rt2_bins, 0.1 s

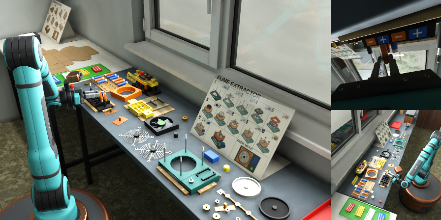R 351 458 77, 100 -4 -4, 4 100 0, 17. Base. Camera 180 -1197 894, 27 83 -49, 95 -32 -2

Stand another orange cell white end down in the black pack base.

0 128 128 128 128 128 128 255 128 128 128
